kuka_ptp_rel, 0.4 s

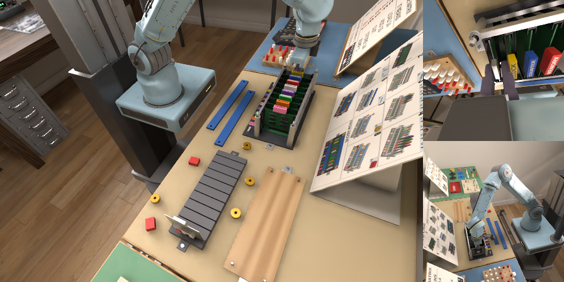R joints 10 38 42 105 -47 59 32, 526 167 97, -1 1 -100, -1 -100 -1, 13. Torso joints 459. Base. Camera 629 -546 567, -37 53 -76, 88 46 -11

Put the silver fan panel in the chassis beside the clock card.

PTP_REL {A1 0.20, A2 -0.98, A3 0.51, A4 -0.65, A5 0.60, A6 1.60, A7 -1.24}
